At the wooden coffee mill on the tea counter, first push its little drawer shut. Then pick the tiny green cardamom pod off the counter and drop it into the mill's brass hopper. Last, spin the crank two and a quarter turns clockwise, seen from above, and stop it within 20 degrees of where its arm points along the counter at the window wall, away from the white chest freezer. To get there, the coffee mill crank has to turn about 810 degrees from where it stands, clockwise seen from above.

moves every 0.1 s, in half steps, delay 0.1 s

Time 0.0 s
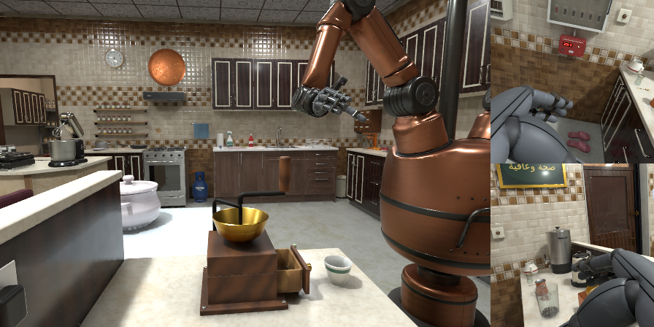C507 R554494395559542431438468428081t513490603i518589604m503590605r489590602e573417460 L691480373426555461448491585080t513510603i518411604m503411605r489410602e735404465

hold
Rm500499500
Ri498500500m500484499r500491501
Ri496500500m500463488r500464495
Ri496500500m501454468r502447472
Ri497500500m502466463r502458456
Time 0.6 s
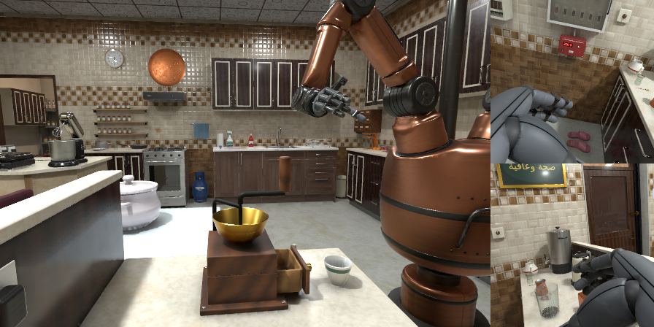C507 R554493395559542431438468428073t513490603i515589604m503561598r489564601e573417460 L691480373426555461448491585080t513510603i518411604m503411605r489410602e735404465

Rr502482465
Rr501497483
Rm500499494r500499494
Rt500501500i500499500m500500496r500500495
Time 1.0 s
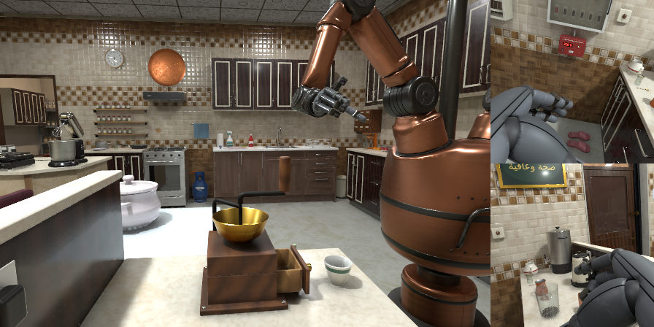C507 R554493395559542431438468428061t513489603i513589604m505536566r492533560e573417460 L691480373426555461448491585080t513510603i518411604m503411605r489410602e735404465

R501506498503500497500t500508501i500491500
R502516492509502490500t500512496i500485491
R506526487517504484500t500514490i500485487
R507536483522504479500t500512487i500490488
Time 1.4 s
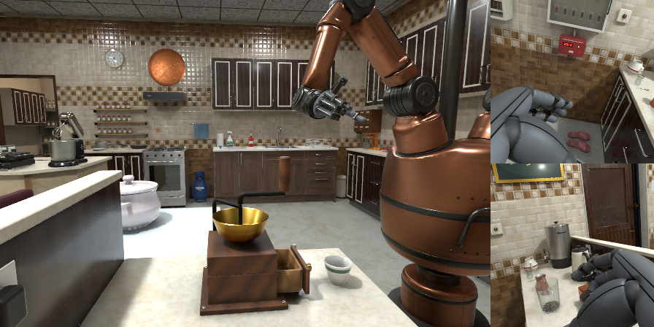C507 R555496393560543433436475427043t513500602i513574600m505537563r491534556e573418459 L691480373426555461448491585080t513510603i518411604m503411605r489410602e735404464

R507542483525506476500t500511490i500490495
R509544484525508476500t501511495i501489499
R511544484525508476500t501510498i501489500
R511544484527508477500t501510500i501495500
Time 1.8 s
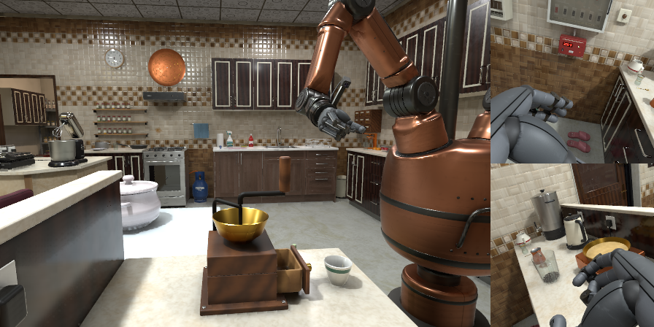C507 R557505390565544438431501428022t514515591i514561592m505537563r491534555e571419457 L691480373426555461448491585080t513510603i518411604m503411605r489410602e735404464

R510544488529510479500t500503500i500499499
R512544489529510479500t500502499i501495498m500500498r500500499
R513542491529510479500t500499499i500498500m501500500r500501500
R510542493528512481500t500502500m500500501r500500501
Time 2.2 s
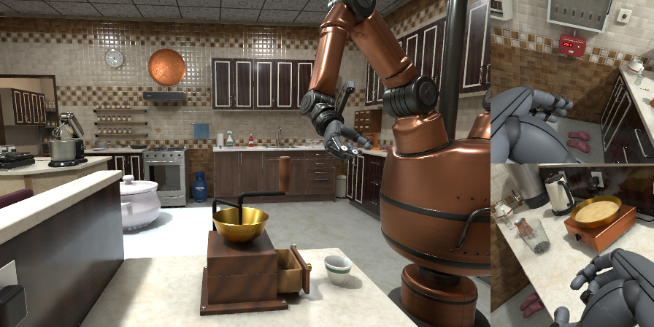C507 R559515387569545443428528436013t514521590i515555590m505537562r491534555e570421453 L691480373426555461448491585080t513510603i518411604m503411605r489410602e735404464

R510542493528514483500t501505499i501495499m499500500r500500499
R512542493528514483500t501513496i502488495m500500497r500500497
R512542495530514483500t500502499i500498499m500500499r500500499
R511540499531516486500t500497501i499506502m500500501r500500501
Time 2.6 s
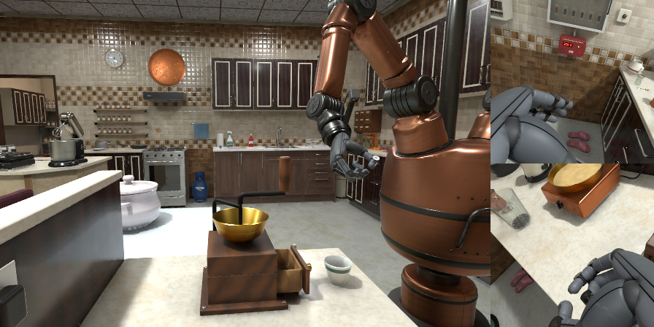C507 R562525386569547446428551452001t515528588i516548588m505536560r491534553e570423450 L691480373426555461448491585080t513510603i518411604m503411605r489410602e735404464

R510540501530518488500r500500502
R510540501530518490500
R508538502529520492500
R508536502529520494500
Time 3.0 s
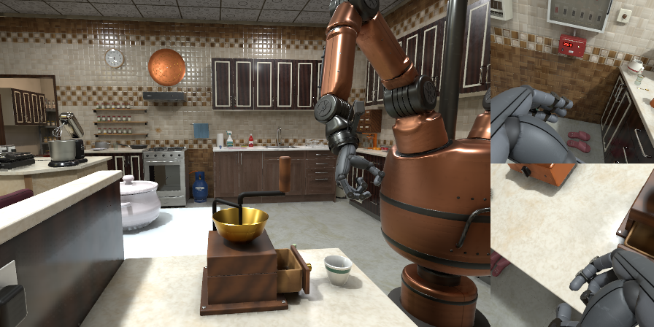C507 R564534386567554448429566476010t515524590i515556591m505536562r491534555e569424445 L691480373426555461448491585080t513510603i518411604m503411605r489410602e735404464

R505534504528522496500
R503534505528522496500
R502532507528524497500
R500530508527526501500
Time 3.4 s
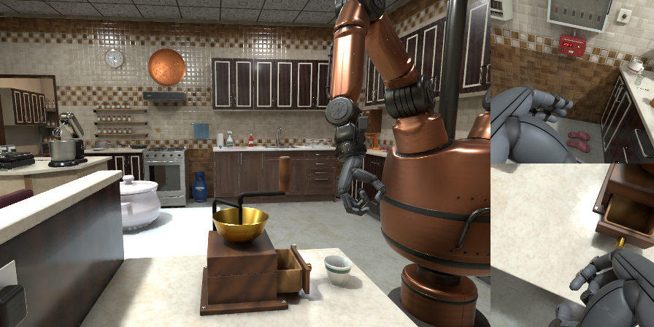C507 R565543387561562450429571502010t515523590i515556591m505536562r491534555e571426439 L691480373426555461448491585080t513510603i518411604m503411605r489410602e735404464

R496528507526526503500
R496528507526526503500
R494524507525528507500
R490522507522528510500
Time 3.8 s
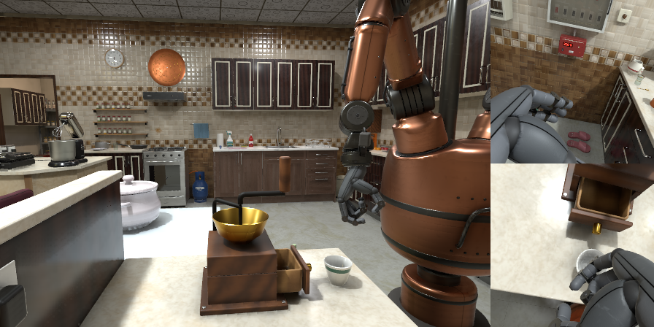C507 R564549388549573453431566530010t515523590i515556591m505536562r491534555e580428426 L691480373426555461448491585080t513510603i518411604m503411605r489410602e735404464

R485522508521528512500
R483520508521530512500
R484518506519530514500
R482518505517528515500
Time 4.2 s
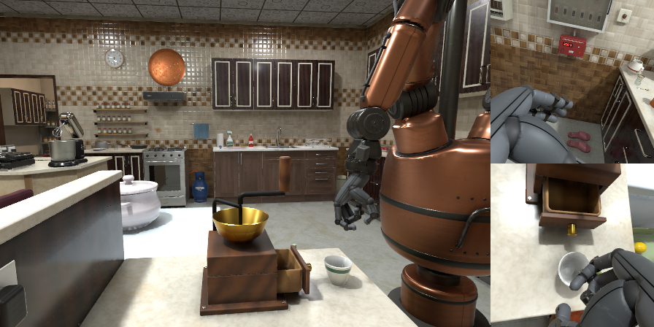C507 R560554390532584457435553554010t515523590i515556591m505536562r491534555e595433409 L691480373426555461448491585080t513510603i518411604m503411605r489410602e735404464

R479516507516528517500
R477516508516530517500 L499498502
R477516506514530518500
R477516506513530520500
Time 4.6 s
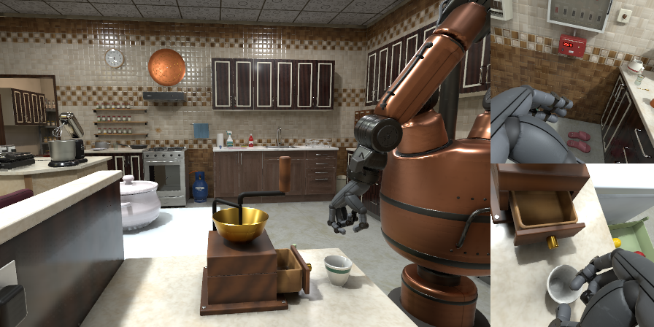C507 R554559392512592463443537573010t515523590i515556591m505536562r491534555e611445397 L691480373426555461448491585080t513510603i518411604m503411605r489410602e735404465

R477518508511528520500
R477518508511528520500
R474518509511530520500
R476520510511528522500
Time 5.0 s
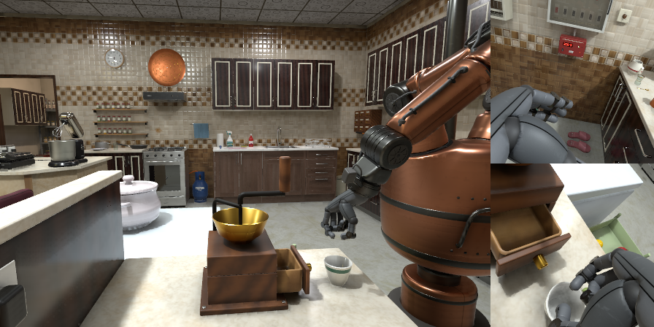C507 R548563394491595471456523587010t515523590i515556591m505536562r491534555e623462390 L691480373426555461448491585080t513510603i518411604m503411605r489410602e735404465

R478522512511528522500
R480524513511528522500
R479524517511528522500
R480524519510526524500
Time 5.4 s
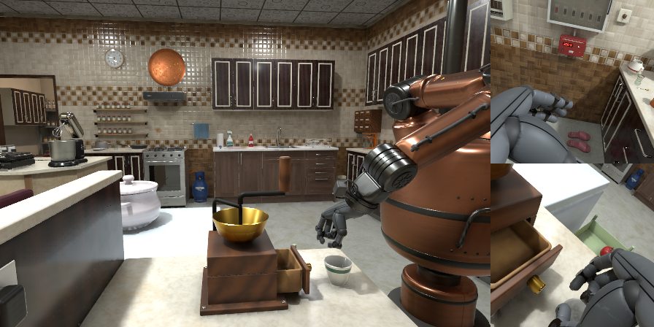C507 R543568397470594483474509596010t515523590i515556591m505536562r491534555e629481389 L691480373426555461448491585080t513510603i518411604m503411605r489410602e735404465

R482524518509522521500
R488518513508518515500
R493510509506512510500
R497504503
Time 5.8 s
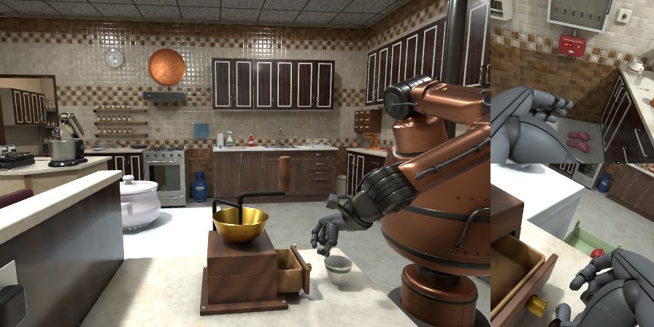C507 R539573401456590495489500599010t515523590i515556591m505536562r491534555e630496390 L691480373426555461448491585080t513510603i518411604m503411605r489410602e735404465

hold
hold
R492508500
R482516499
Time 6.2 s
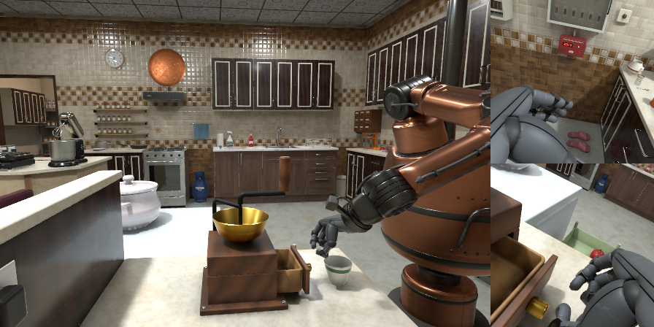C507 R539573401455589496489500599010t515523590i515556591m505536562r491534555e630497390 L691480373426555461448491585080t513510603i518411604m503411605r489410602e735404465

R471522500
R465522498
R461514497
R459504497
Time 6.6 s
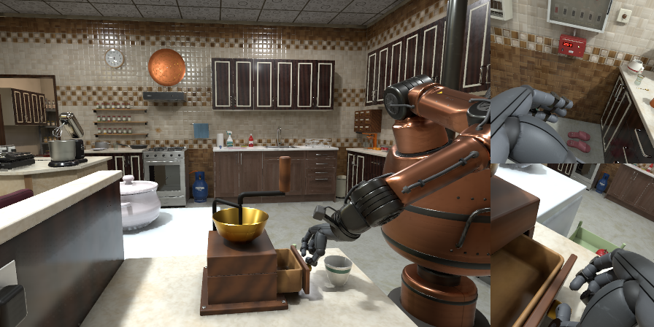C507 R532578401455589496490500599010t515523590i515556591m505536562r491534555e624501391 L691480373426555461448491585080t513510603i518411604m503411605r489410602e735404465

R457498496
R457498496t500500501
R457498498
R459498497e464512509
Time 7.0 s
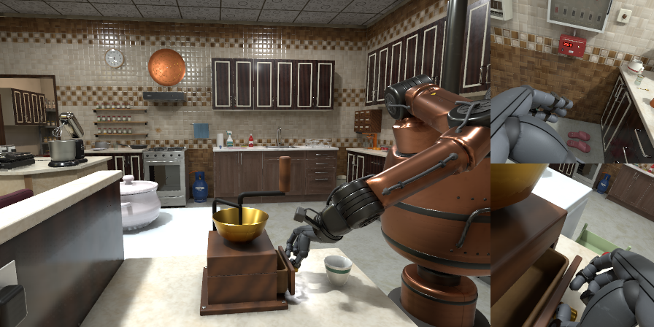C507 R523578400455589496490500599010t514523590i515556591m505536562r491534555e615503392 L691480373426555461448491585080t513510603i518411604m503411605r489410602e735404465

R469498498
R480500498
R482498499
R485498500
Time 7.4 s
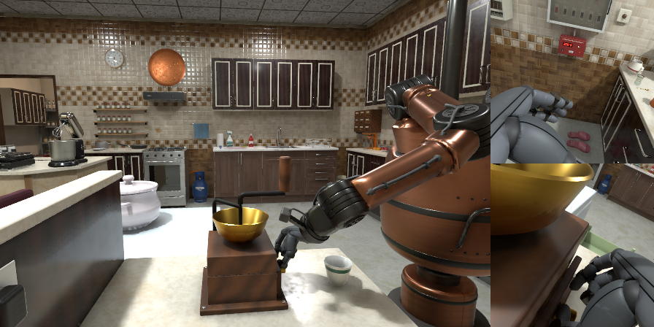C507 R517578399455589495490500599010t514523591i515556591m505536562r491534555e608504393 L691480373426555461448491585080t513510603i518411604m503411605r489410602e735404465

R490500499t502499500
hold
hold
R501494502500492500500t503499501
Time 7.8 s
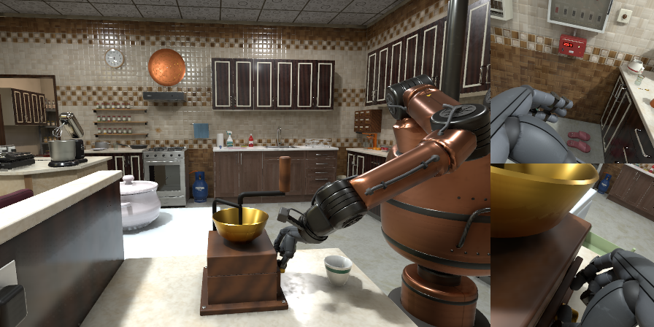C507 R516578399455589496490500599011t513523590i514556591m505536562r491534555e607505394 L692480373426554461448491585080t513510603i518411604m503411605r489410602e735404465

R513488504500484500500
R534480505500474500500i500499501
R550476506500468500500t500501500
R558472508500464500500t499501500
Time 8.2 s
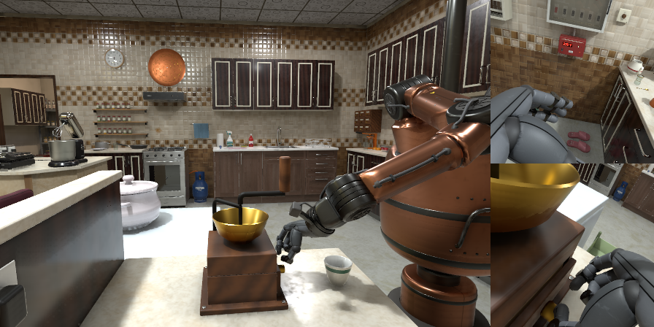C507 R521575400456589489475500597011t516522591i514556592m505536562r491534555e614501392 L691480372426555461448491585080t513510603i518411604m503411605r489410602e735404465

R556474509500464500500
R551478512500466500500i500500499
R546482515500466500500
R544488521500464500500
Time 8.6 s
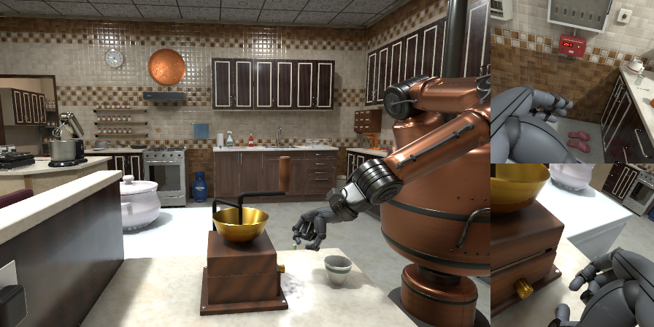C507 R533570401461589477450500587010t515523591i514555592m505536562r491534555e627487389 L691480373426555461448491585080t513510603i518411604m503411605r489410602e735404465

R542494527502464501500
R539498530502464501500
R535504531500464500500
R530510533499464502500
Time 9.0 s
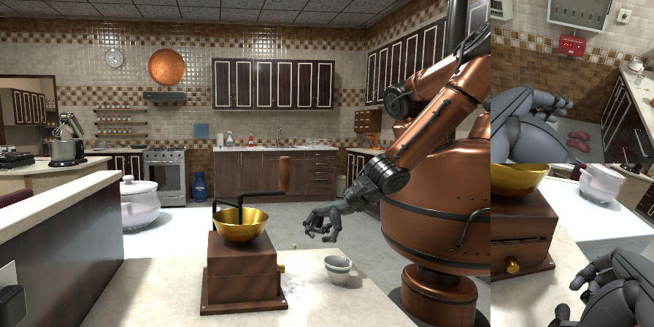C507 R543568407468589468428500569010t515523591i514556591m505536562r491534555e617466390 L691480373426555461448491585080t513510603i518411604m503411605r489410602e735404465

R529514537499464502500
R526520541498464499500
R525524544498464499500
R522526546500464500500
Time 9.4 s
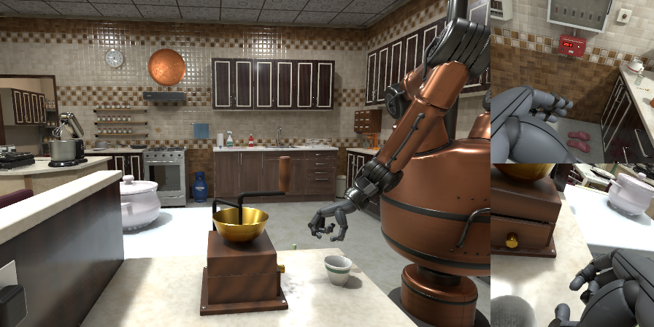C507 R549572415478589459412500547010t515523591i514556591m505536562r491534555e603465392 L691480373426555461448491585080t513510603i518411604m503411605r489410602e735404465

R521526543500464500500
R517520536498472499500
R513514527498482499500e491550502
R506506514500490500500e500528500
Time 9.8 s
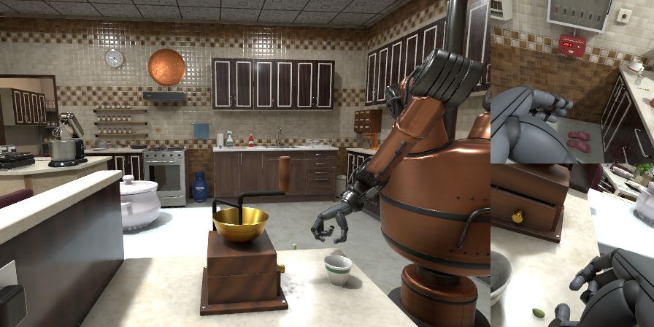C507 R554577424488588455403500526010t515523591i514556591m505536562r491534555e596479393 L691480373426555461448491585080t513510603i518411604m503411605r489410602e735404465

hold
R500500500
hold
R500502500
R497508495
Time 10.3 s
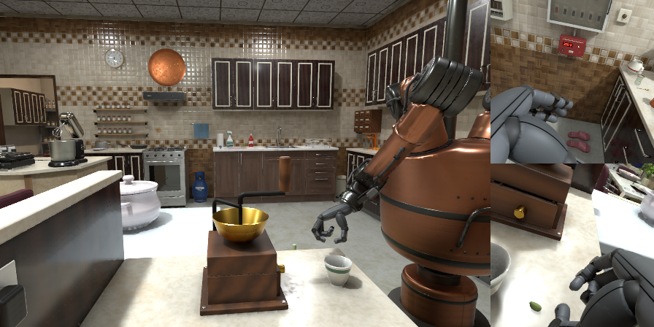C507 R554578425489588454403500523010t515523591i514556591m505536562r491534555e596482393 L691480373426555461448491585080t513510603i518411604m503411605r489410602e735404464

R495518488
R493530479
R491538474
R490538476
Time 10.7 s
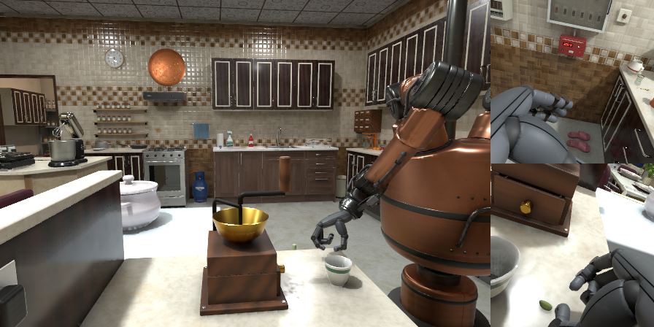C507 R553583421489588454403500523010t515523591i514556591m505536562r491534555e596484393 L691480373426555461448491585080t513510603i518411604m503411605r489410602e735404464

R492534483
R494526490
R497518495
R499514498
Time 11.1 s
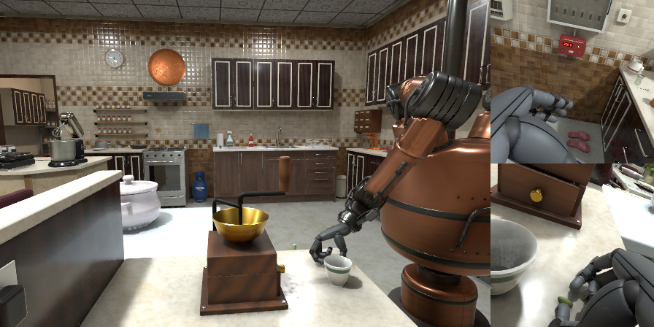C507 R552590418489588454403500523010t515523591i514556591m505536562r491534555e596489393 L691480373426555461448491585080t513510603i518411604m503411605r489410602e735404464

R500512500
hold
R500508500
Rt498499501
Ri500501501
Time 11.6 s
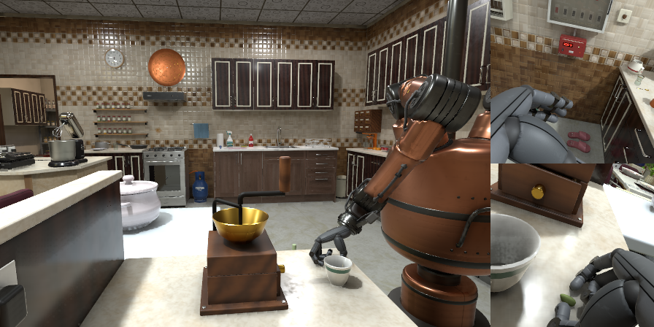C507 R552591418489588454403500523010t516523590i515555591m505536562r491534555e596490394 L691480373426555461448491585080t513510603i518411604m503411605r489410602e735404464

Rt498504501i500496501
Rt499504501
Ri500496501
Rt499504500i501495500
hold
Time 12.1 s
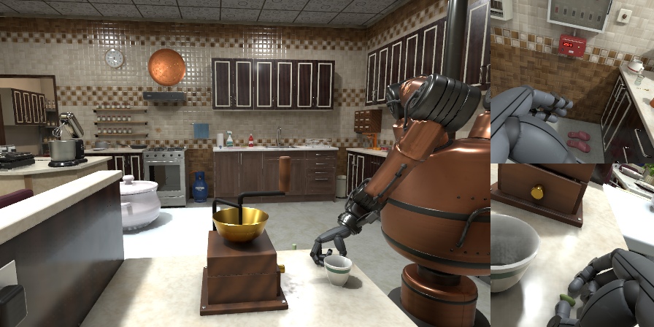C507 R552591418489588454403500523006t516525590i515552591m505536562r491534555e596490394 L691480373426555461448491585080t513510603i518411604m503411605r489410602e735404464

Ri500495500
Rt498498501i500496501
Ri500496501
Ri500496500
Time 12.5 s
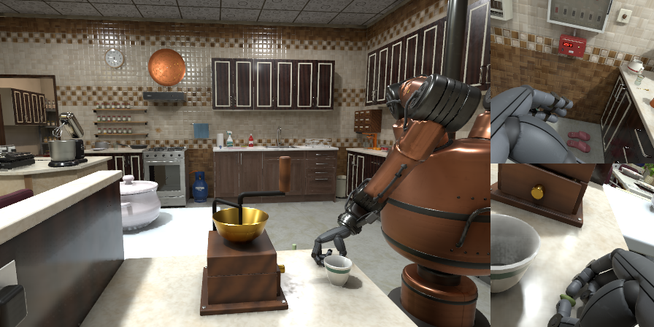C507 R552591418489588454403500523003t516526590i516547591m505536562r491534555e596490394 L691480373426555461448491585080t513510603i518411604m503411605r489410602e735404464

Ri500496500
Rt499502499i500499499
Rt499504499i500498499m500500498r500500498
R502506501m500500497
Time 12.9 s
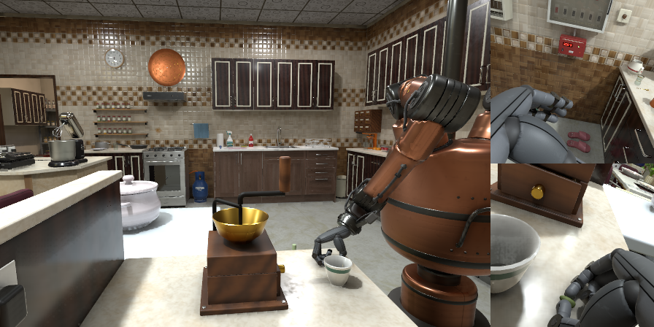C507 R552591418489588454403500523001t516526589i516544590m505536562r491534555e596490394 L691480373426555461448491585080t513510603i518411604m503411605r489410602e735404464

R500496500r500500497
R500484500i500498500m500500497
R500478500r500500498e507488498
R502480501r500501498
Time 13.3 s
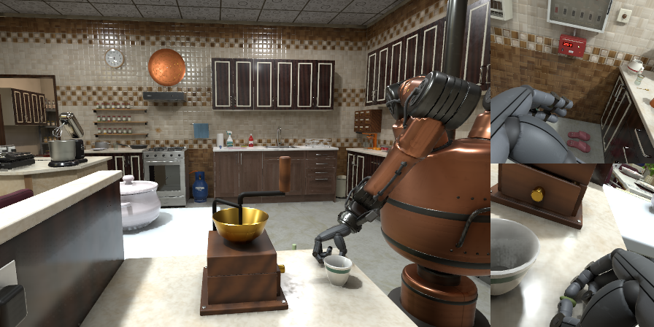C507 R552589418489588454403500523000t515528590i516544591m505536558r491534552e596489393 L691480373426555461448491585080t513510603i518411604m503411605r489410602e735404464

R502488501t500503499
hold
hold
R498486501499498502500
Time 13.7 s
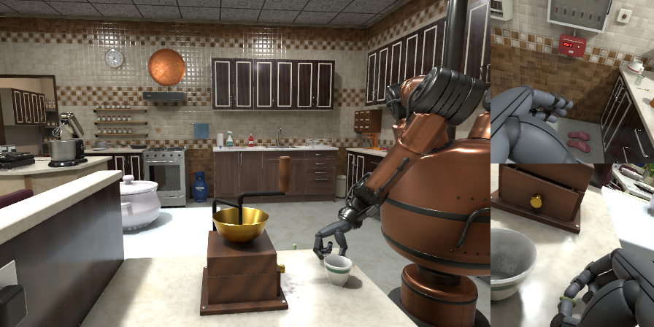C507 R552587418489588454403500523000t515528590i516544591m505536557r491535550e597487393 L691480373426555461448491585080t513510603i518411604m503411605r489410602e735404465

R496470501497496503500
R492452500496494505500
R484438498496490505500
R469430498496488507500e488456505
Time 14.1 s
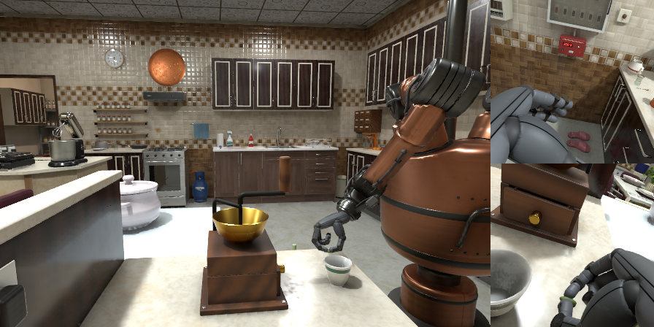C507 R550579418488587452402497519000t515528590i516544591m505536557r491535550e597483393 L691480373426555461448491585080t513510603i518411604m503411605r489410602e735404465

R455426498495488509500e486454506
R441424496493488509500
R431424495493486510500
R426426496493486510500
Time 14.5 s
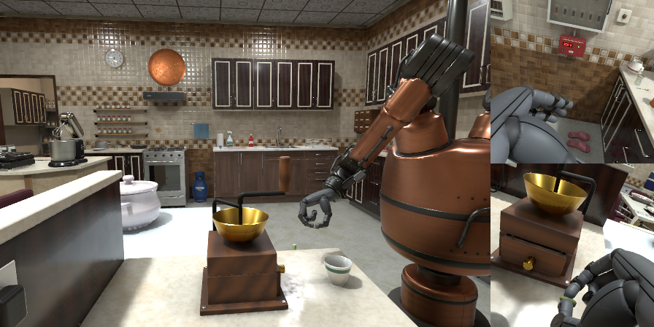C507 R539563416488584448401492510000t515528590i516544591m505536557r491535550e592472395 L691480373426555461448491585080t513510603i518411604m503411605r489410602e735404464

R426426496493486510500e469454522
R427424494493486510500e473458523
R427426494495486511500e475460524
R426436490495486511500e472470525
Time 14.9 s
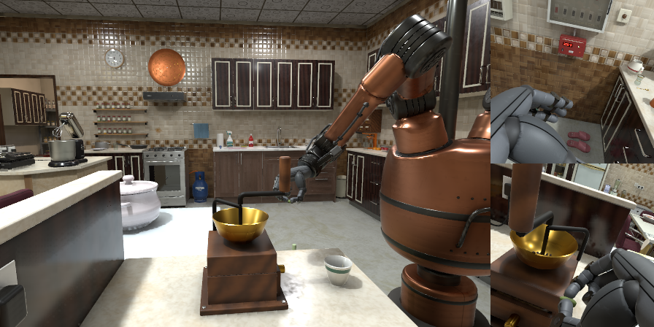C507 R523546414487581442401484500000t515528590i516544591m505536557r491535550e585462400 L691480373426555461448491585080t513510603i518411604m503411605r489410602e735404465

R430452482493488509500e473484523
R439476474496492507500e479498515
R451498467e488512505
R460514464e492520500
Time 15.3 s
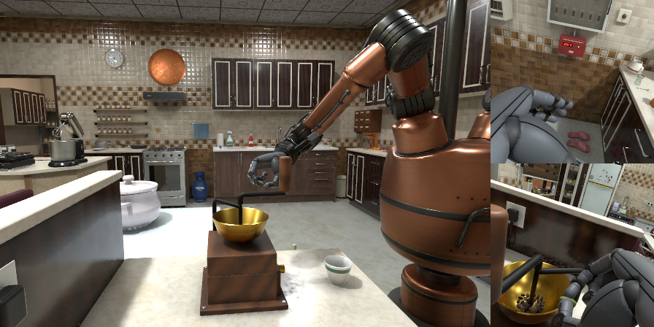C507 R508538410487578439403478492000t515528590i516544591m505536557r491535550e579457405 L691480373426555461448491585080t513510603i518411604m503411605r489410602e735404465

R467522464500500500500e492526498
R475522472e495526496
R481518480t501502500
R491510489t500501500i500499500
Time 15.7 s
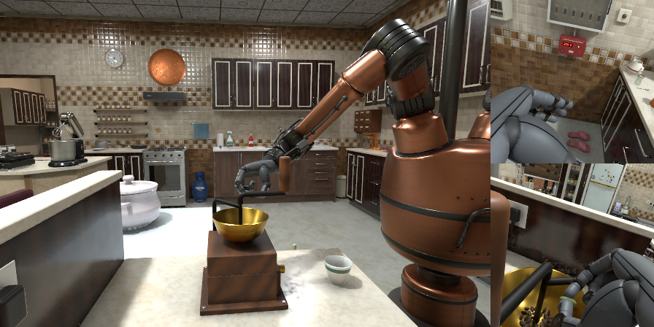C507 R501542402487578438403478492000t515528590i516544591m505536557r491535550e578462405 L691480373426555461448491585080t513510603i518411604m503411605r489410602e735404465

Rt500499500i500501500
Rt500497500i500503500
Rt500494500i500506500
Ri499511500m500500502r500499502
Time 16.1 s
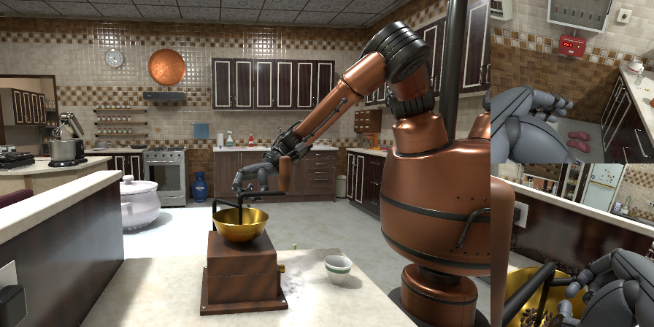C507 R501543402487578439403478492002t515526590i516545591m505536557r491535550e578463404 L691480373426555461448491585080t513510603i518411604m503411605r489410602e735404465

Rt500498500m500501503r500499504
Ri499506500m500500504
Rm500500503r500500503
hold
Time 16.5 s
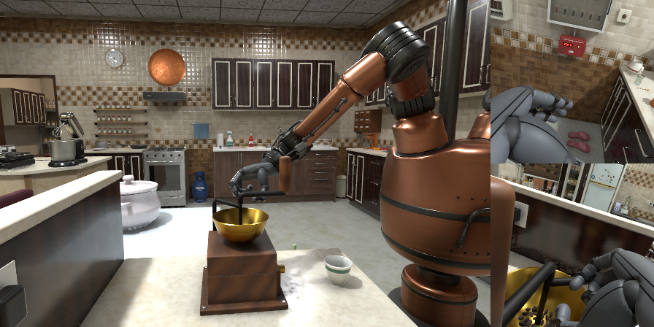C507 R501543402487578439403478492011t515523590i515555591m505537561r492534554e578463404 L691480373426555461448491585080t513510603i518411604m503411605r489410602e735404465

Rm500500501
hold
hold
hold
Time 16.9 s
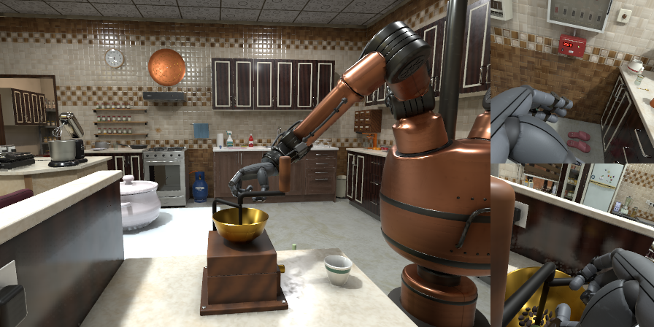C507 R501543402487578439403478492011t515523590i515556591m505536562r491534555e578463404 L691480373426555461448491585080t513510603i518411604m503411605r489410602e735404465

hold
hold
hold
hold
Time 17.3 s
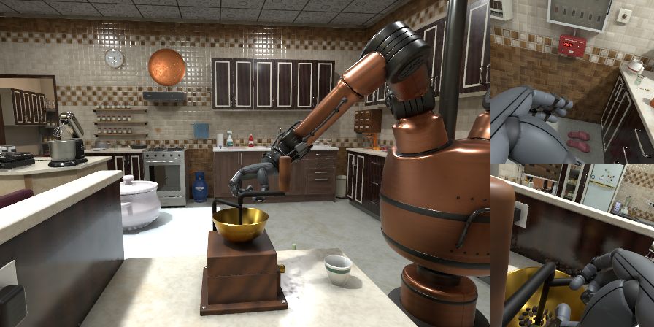C507 R501543402487578439403478492011t515523590i515556591m505536562r491534555e578463404 L691480373426555461448491585080t513510603i518411604m503411605r489410602e735404465

hold
hold
hold
hold
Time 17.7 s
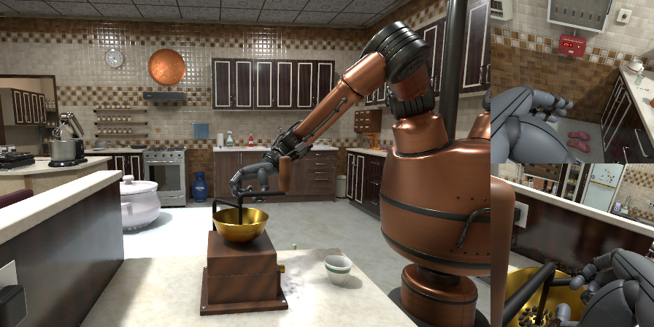C507 R501543402487578439403478492011t515523590i515556591m505536562r491534555e578463404 L691480373426555461448491585080t513510603i518411604m503411605r489410602e735404465

hold
hold
hold
hold
